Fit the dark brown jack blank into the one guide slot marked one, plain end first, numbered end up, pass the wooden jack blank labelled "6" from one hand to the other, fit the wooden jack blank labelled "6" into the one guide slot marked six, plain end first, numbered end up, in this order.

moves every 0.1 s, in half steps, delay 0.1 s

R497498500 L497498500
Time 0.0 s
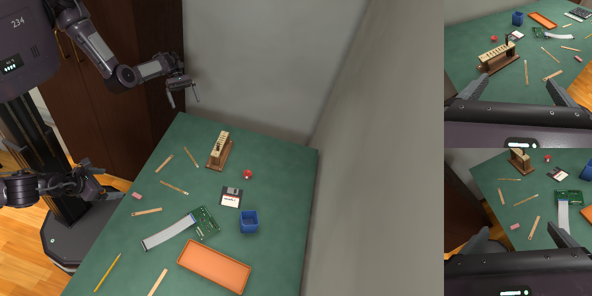C549 R421718397551568553569505428110e313660343 L474726513538554425411500454110e417669476

B502502500
B508506500
B517512500
B525518500
B532523500
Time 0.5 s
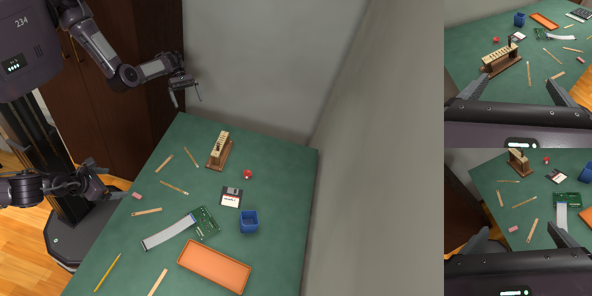C549 R428718398551568553569505428110e322660344 L481725514539554425411500454110e425669477

R506502505 B538527500
B543530500
B546533500
B548535500
B548535500
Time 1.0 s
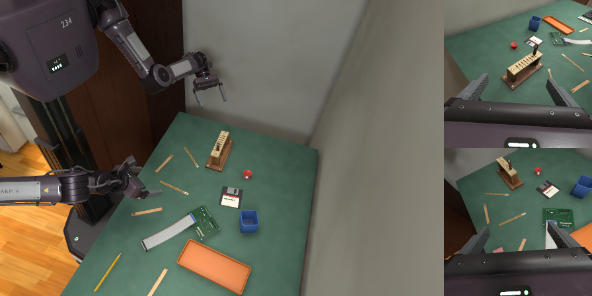C549 R455719402551568553569505428110e345660347 L508726517538554425411500454110e448669480

B547534501
B545532501
B542529500
B537526500
L494496499 B531522500
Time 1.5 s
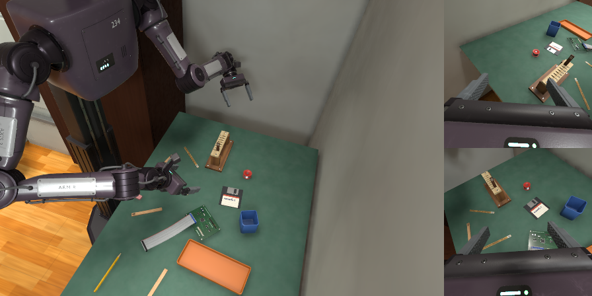C549 R486719406551568553569505428110e376660351 L539726522538554425411499454110e479669484

B523517500
B515511500
B507505500
hold
hold
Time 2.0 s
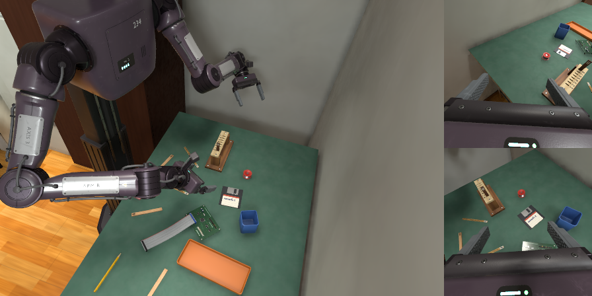C549 R497718408551568553569505428110e389659352 L550726523538554425411499454110e493669486

hold
hold
hold
hold
hold
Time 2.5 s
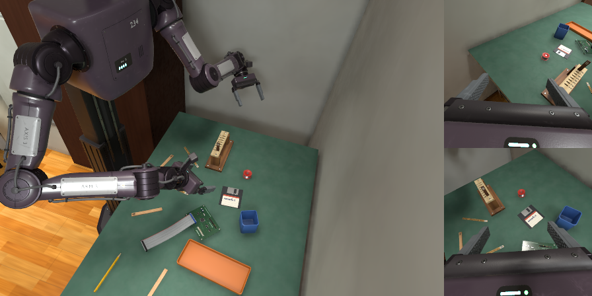C549 R497719407551568553569505428110e390660352 L550726523538554425411499454110e493669486

hold
hold
hold
hold
L498500504503502500500
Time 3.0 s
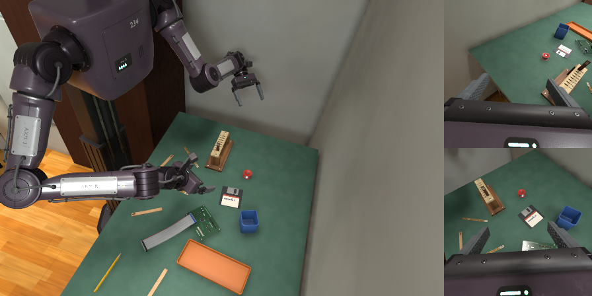C549 R497718407551568553569505428110e390660352 L550726523538554425411499454110e493669486

L496502511507504500500
L493504518512506499500
L491504522516508498500
L490506527522510499500
L491508532526514498500
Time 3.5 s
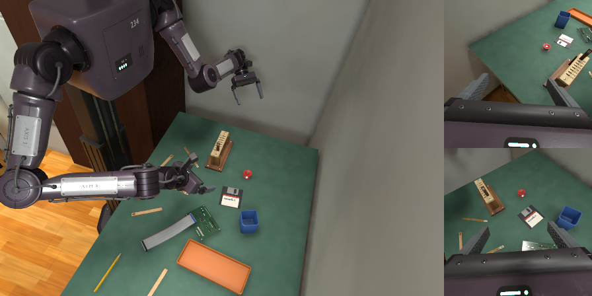C549 R497718407551568553569505428110e390660352 L549727527535562430409505459110e492671487

L489508536528516497500
L490506540532520496500
L491506542536524498500
L491504542538526497500
L494502542541530494500
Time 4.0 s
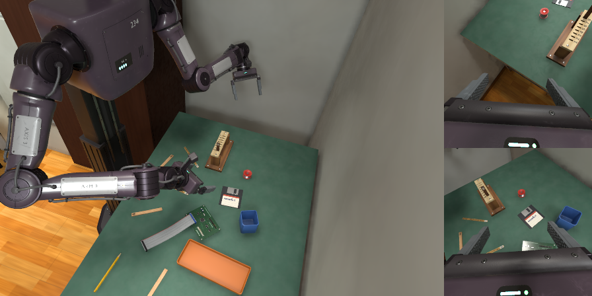C549 R497718407551568553569505428110e390660352 L547730539523583449403517484110e483677493

L496502538544534495500
L497502532544540495500
L499500526542544496500
L502500516541548494500
L505502504541554494500
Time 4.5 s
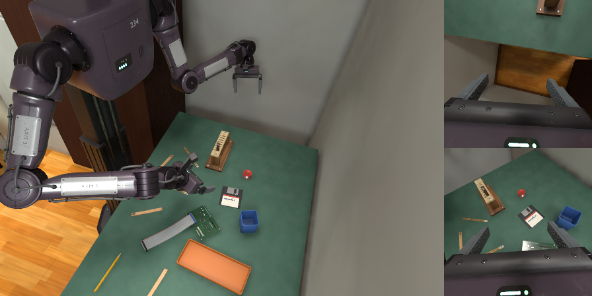C549 R497718407551568553569505428110e390660352 L547730547512597480407518532110e471683500

L512502489540560493500
L516498475537564492500
L523494460532570493500
L532490446531576492500
L544482435530580490500
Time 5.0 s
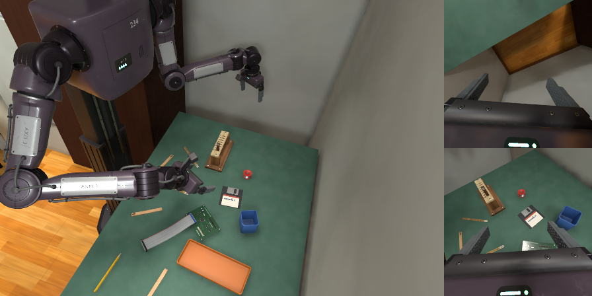C549 R497718407551568553569505428110e390660352 L552730540514599505442504581110e460685509

L552472426529582488500
L558462421530586490500
L559456418534590492500
L558454417538592491500
L548460417541592492500e546476555
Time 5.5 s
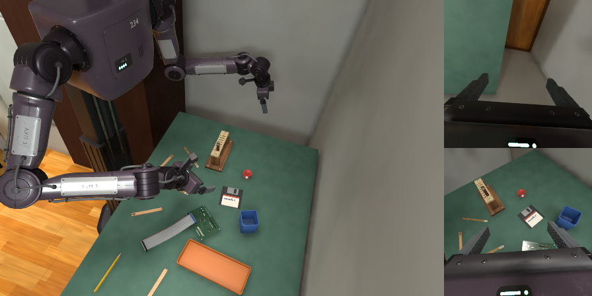C549 R497718407551568553569505428110e390660352 L569720516535592518529471591110e465682527

L533468418544590495500e544474549
L519476416545588496500
L504486412542586499500
L492492403536580498500
L481492394532574496500
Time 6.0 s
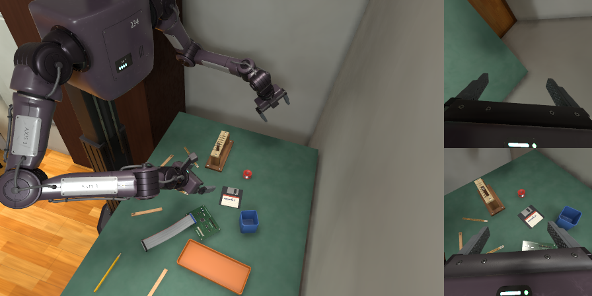C549 R497718407551568553569505428110e390660352 L574715491553583517580444523110e477673540

L470490387525568496500
L460488380516564495500
L447486380514560495500e548476491
L437488387512556496500e550474487
L431494402510552497500e548474487
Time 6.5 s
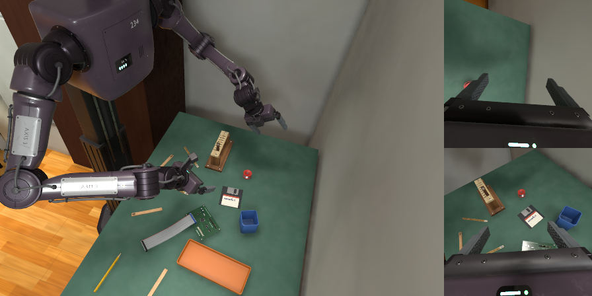C549 R497718407551568553569505428110e390660352 L562713458562579498573442464110e491666540

L427500420510550497500e542472489
L423506438513548498500e540472490
L422514456516546501500e537472490
L424520475517544502500e534472492
L426524491518540501500e532470496
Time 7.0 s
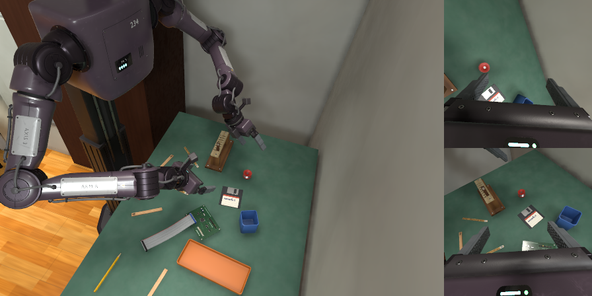C549 R497719407551568553569505428110e390660352 L541716443557580481547450427110e502657538

L429528506520538503500e528470497
L436530518521534504500e525470496
L440532530521532504500e522470499
L446530538521530504500e520472500
L451528544522528506500e519472498
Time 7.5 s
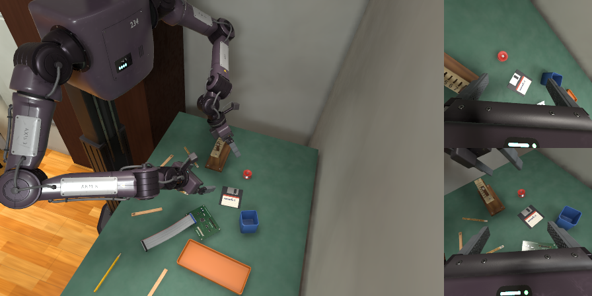C549 R497719407551568553569505428110e390660352 L523724448548585481520467408110e508649539

L455524546520526507500e517472500
L462520546520526507500e517470500
L469514548520526507500e516470501
L474508545519526508500e516468501
L479502538517526510500e514470502
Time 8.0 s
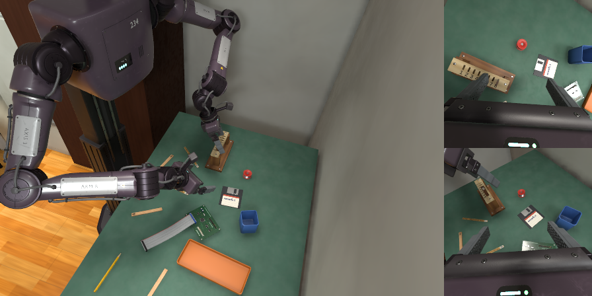C549 R497719407551568553569505428110e390660352 L514729460538592487497487401110e513640540

L486496531516526508500e511474502
L488494527513522508500e510474500
L491492522510518507500e510476500
L493492518508516507500e506478498
L494492515508514507500
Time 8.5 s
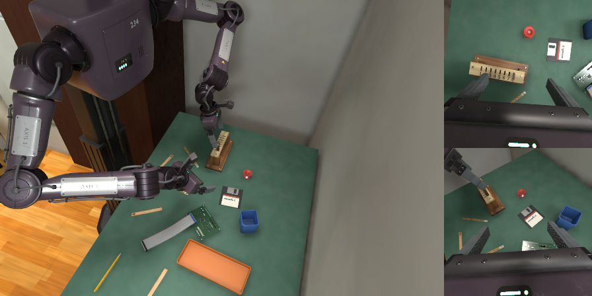C549 R497719407551568553569505428110e390660352 L511728467529595490479497402110e515634540

L494494512506512505500
L495494506505508504500
L496496505502506503500
hold
L500498503
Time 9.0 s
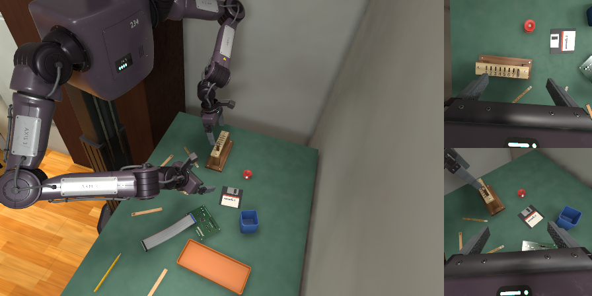C549 R497718407551568553569505428110e390660352 L510727469524597492470500405110e515631541

L498498501
hold
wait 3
L497498502
hold
hold
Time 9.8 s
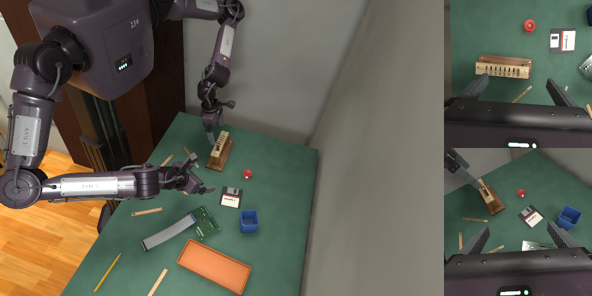C549 R497718407551568553569505428110e390660352 L510727469524597492470500405110e515631542

L498502501502500499460
L502520499502500499460e508502487
L502540496500500500460
L505554494500502500500
L506560495500502500460
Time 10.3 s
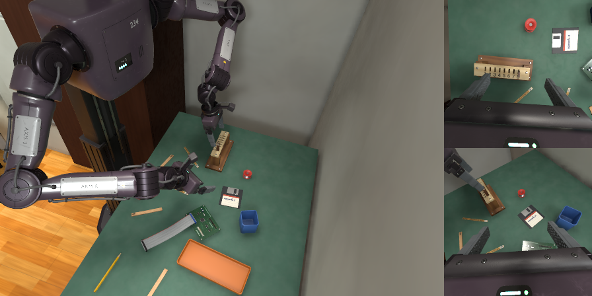C549 R497718407551568553569505428110e390660352 L511732469525597493470500405096e516632540

L508552497499500498460
L506540498499500498465
L503528498
L503518498
hold
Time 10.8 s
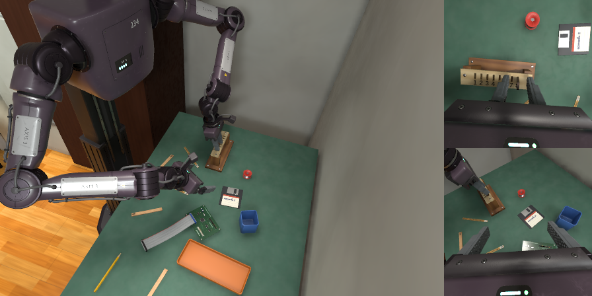C549 R497718407551568553569505428110e390660352 L513745467525597493469501405032e515637536

L498502501
hold
L498498501500500500468
L498498501
hold
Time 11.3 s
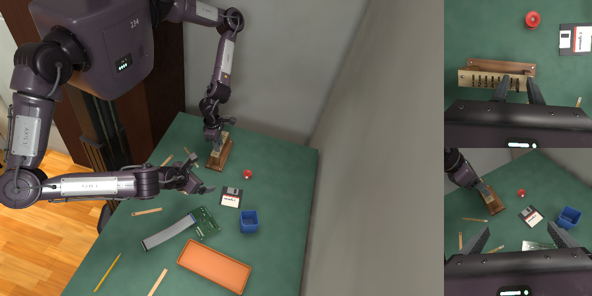C549 R497718407551568553569505428110e390660352 L513746467525597492469500405032e515638536

hold
hold
hold
hold
hold
L498478501
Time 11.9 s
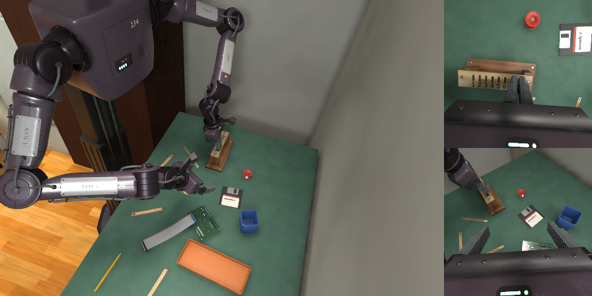C549 R497718407551568553569505428110e390660352 L513746467525597492469500405003e515638536

L498454501
L498436501
L498428501
L498428501
L500436503500500500500
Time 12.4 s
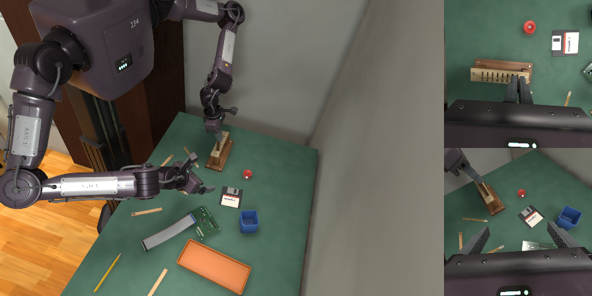C549 R497718407551568553569505428110e390660352 L513731467525597492469500405003e516633540

L503454528490500497500
L505476554481498494500
L504492572474498492500
L506500581471498492500
L512502586470496490500
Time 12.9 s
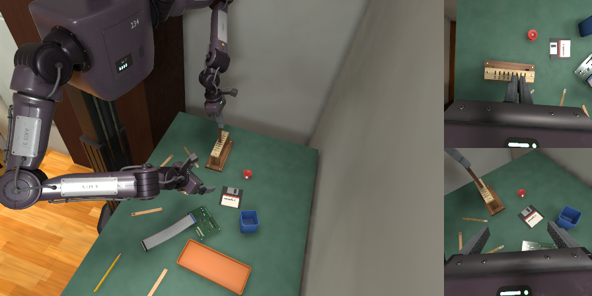C549 R497718407551568553569505428110e389660352 L515723482530592476471485406003e498620566

L515504584470496487500
L514510569475498486500
L510518550483498490500
L503522528491498494500
L500522510496500498500
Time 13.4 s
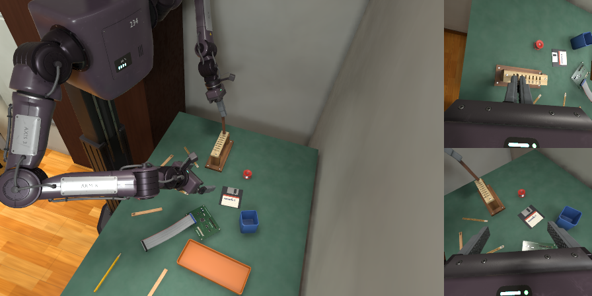C549 R497718407551568553569505428110e390660353 L518727498538583460471470409003e484611575

L497514502
hold
hold
hold
L499502498
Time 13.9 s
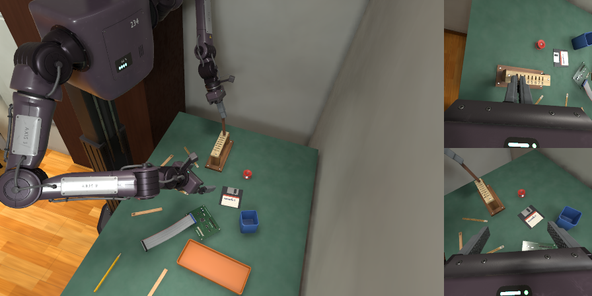C549 R497718407551568553569505428110e390660352 L518729498538583459471469409003e485612575

L500506497
L499506498
L497504500
L497502502
L498502504
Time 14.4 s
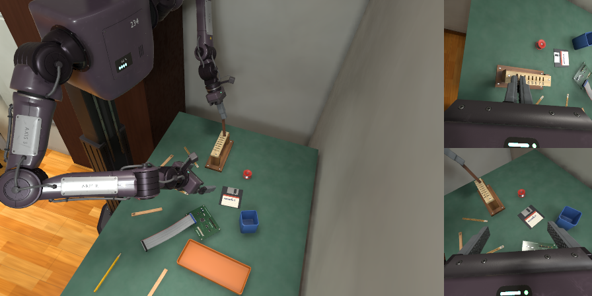C549 R497718407551568553569505428110e390660353 L518730498538583459471469409003e486613574

L498500504503500500500
L498500501506500498500
L495498494510500497500
L494496489516500495500
L493496488518500494500
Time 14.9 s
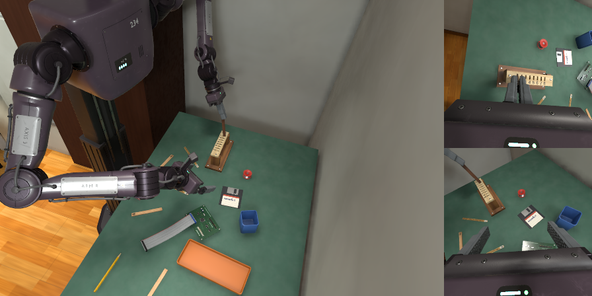C549 R497719407551568553569505428110e390660353 L518730497540585466470477407003e488614574

L493496488516500495500
L490498487516500495500
L490498487517500492500
L490498487517500492500
L490498487515500496500
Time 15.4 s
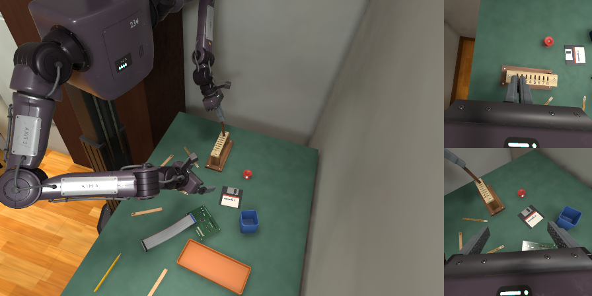C549 R497718407551568553569505428110e390660353 L516729494544587479470492405003e492618571

L496498491510502500500
L498498494506502505500
L499500496505500506500
L500500497502500506500
L502500496502500509500
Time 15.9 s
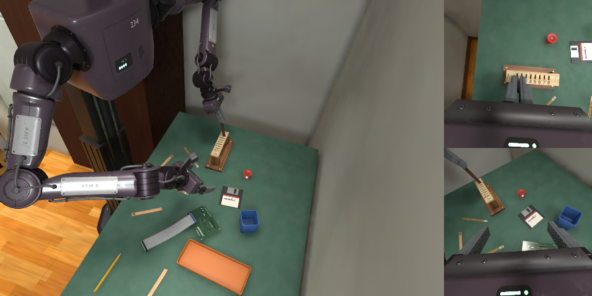C549 R497718407551568553569505428110e390660352 L516729492542590486469500405003e496621568

L505500496504500512500
L508500497504500512500
L509502496504500512500
L514504495506500515500
L515506494506500518500
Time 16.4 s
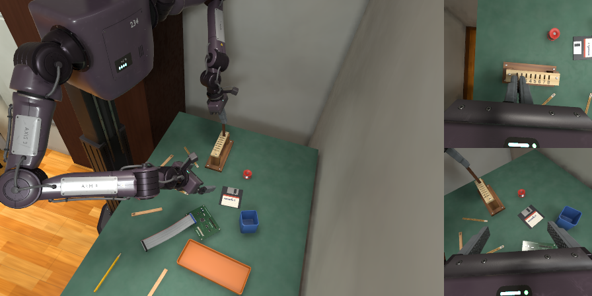C549 R497718407551568553569505428110e390660353 L519730491529595490469500405003e500622564

L512506496503500510500
hold
hold
hold
L499512498
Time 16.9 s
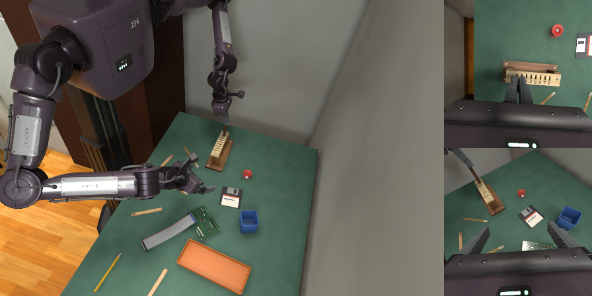C549 R497718407551568553569505428110e390660352 L520731490524597492469500405003e502623562

L499530498500500500500
L499544498
L498550501
L496546501
L496536501
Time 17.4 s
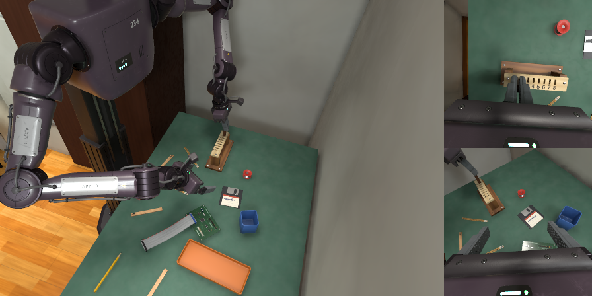C549 R497719407551568553569505428110e390660353 L521741490524597492469500405003e504627559

L496524501
L497512500
L497504500
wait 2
L497500500500500500527
hold
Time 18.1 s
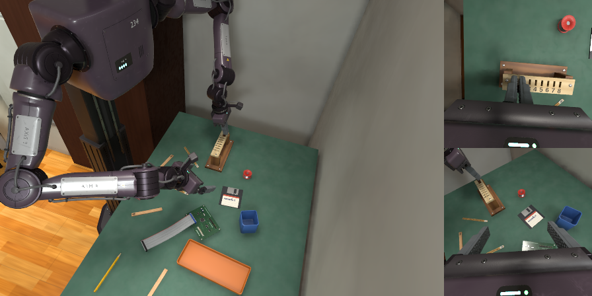C549 R497718407551568553569505428110e390660352 L521746490525597492469500405003e505630557

hold
hold
L498498501
hold
L496482501
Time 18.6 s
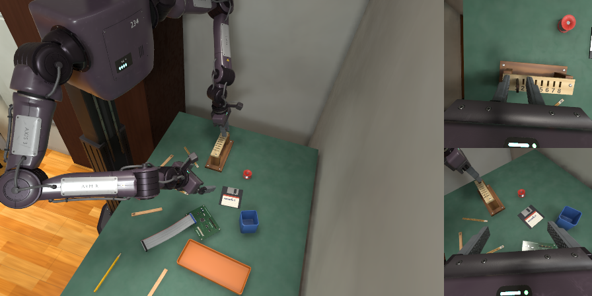C549 R497718407551568553569505428110e390660352 L521746490524597492469500405030e505630557

L490456503
L486432505
L484412505
L484414505
L486430505
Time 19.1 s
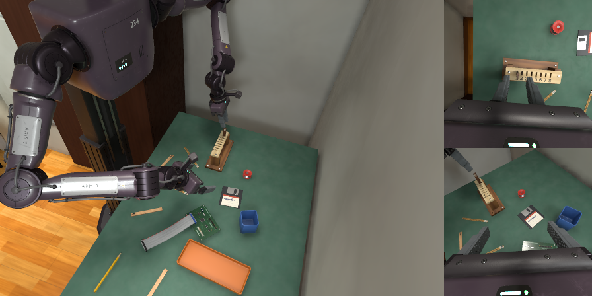C549 R497718407551568553569505428110e390660352 L517727491525597492469499405030e500622564

L491454504
hold
L499496498
hold
hold
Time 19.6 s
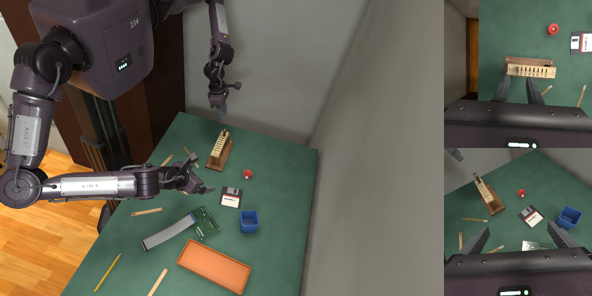C549 R497719407551568553569505428110e390660353 L516722492524597492469500405030e498620566

hold
hold
hold
L497498500
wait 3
R497502492500510500460
R495508484501520502460
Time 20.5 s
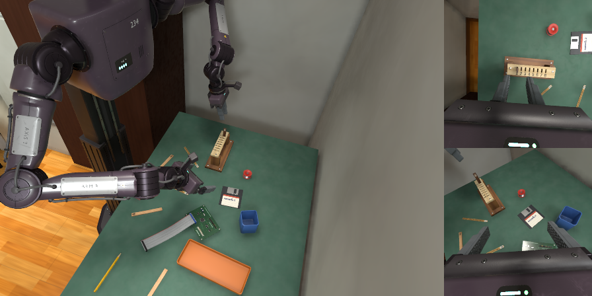C549 R497719407552568551567505426110e389660353 L516722491524597492469500405030e499620566

R490512477501528502460
R490514473501534502460
R490514470498536501460
R492514469498536501460
R492516469501536502469
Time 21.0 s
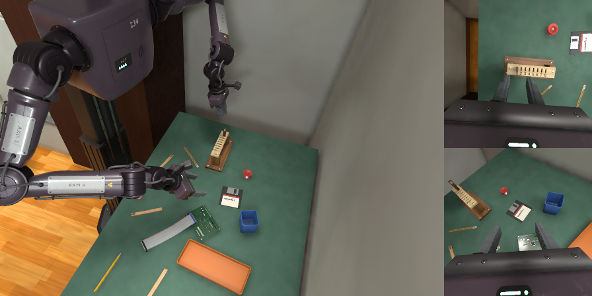C549 R495722400563569536544506410057e381659354 L516721491524597492469500405030e498620566

R490514470501536502500
R490514470500536503500
R490514470500536503500
R488514471500536500500
R488516471500536500500
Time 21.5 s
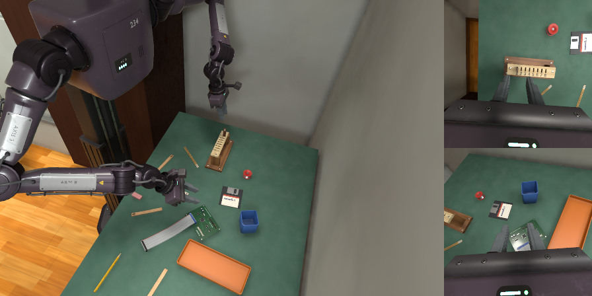C549 R493727391570570513510508401033e374660357 L516722491524597492469500405030e499620566

R487516470500534503500
R487514470500534503500
R487514470501536502500
R486516471501536502500e493524530
R487514470498536501500
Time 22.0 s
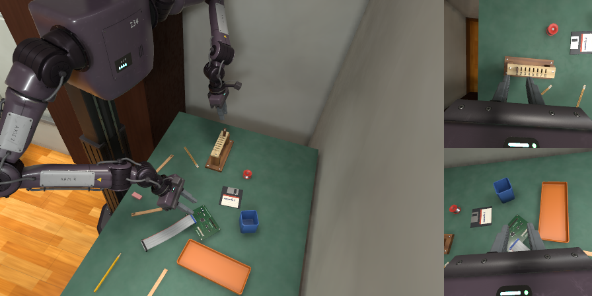C549 R490732382568572487473508404033e370664364 L516722491524597492469500405030e499620565

R486514471498536501500
R486514471500536503500
R484516469500536503500
R486514471501536502500
R483514470501536502500
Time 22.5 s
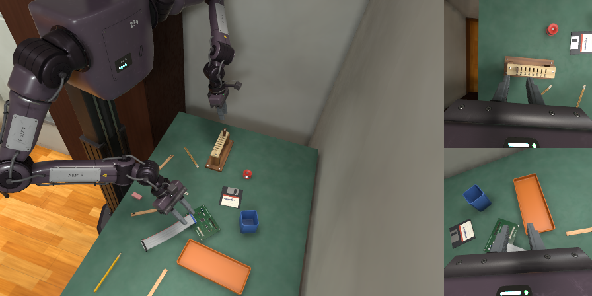C549 R487736373558574465442508419033e372670371 L516722491524597492469500405030e499620565

R483514470500536503500
R483516470500536503500
R484514472500536503500
R484514472500536503500e534522525
R482514473500536503500e535520526
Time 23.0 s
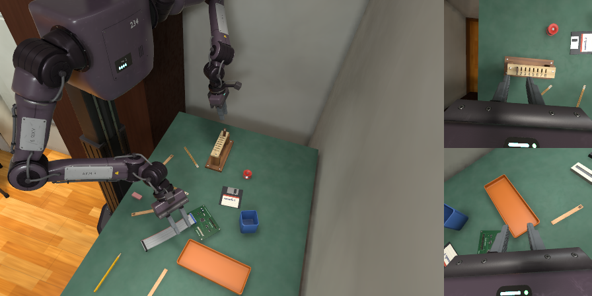C549 R483740366543575450420506441033e377675376 L516722491524597492469500405030e499620565

R482514473500536503500
R481516472500536503500
R481516472500536503500
R482514473501536502500
R482514473501536502500
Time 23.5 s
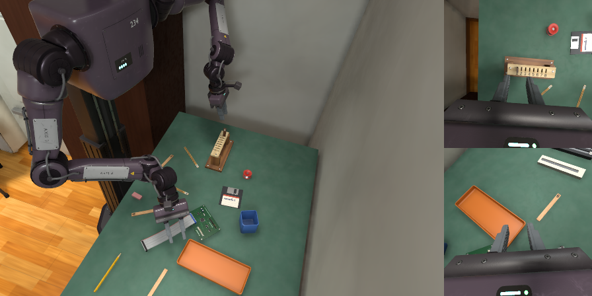C549 R478745358519576438403504475033e390680382 L516722492524597492469500405030e499620565

R481516474500534503500
R481516474500534503500
R481516474500536503500
R480516477501536502500
R480516477501536502500
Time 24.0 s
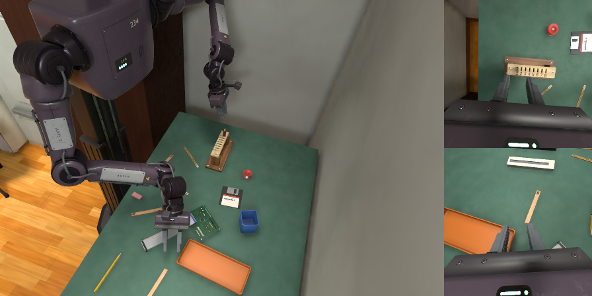C549 R474750351496577436400502509033e401682386 L516722492524597492469500405030e499620565

R482516476500536503500e549496498
R482516476500536503500e546492491
R482514476501534502500e540492493
R484512482501528502500e528494494
R487508490501520502500e521494494
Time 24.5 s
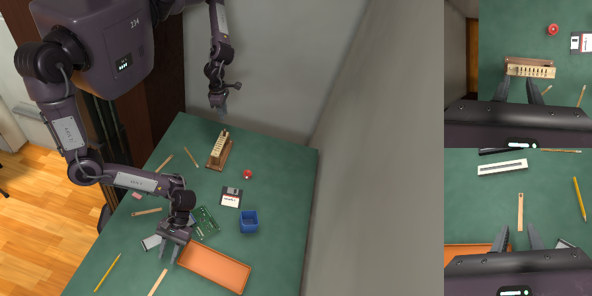C549 R469754345474576441409500541033e412680385 L516722491524597492469500405030e499620566

R492504496501512502500e510496497
R496500498e504498499
Re501500502
hold
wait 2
R497498500
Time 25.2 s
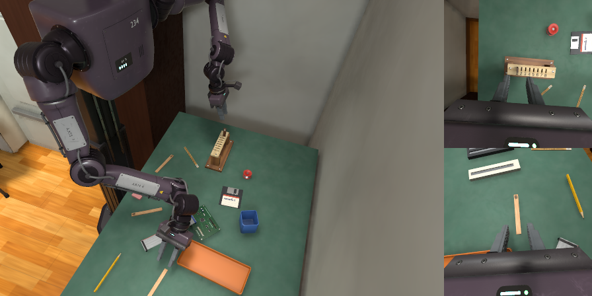C549 R469755344470576443411499545033e413680384 L516722492524597492469500405030e498620566

hold
R496496498
hold
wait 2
R495512494
R492528486
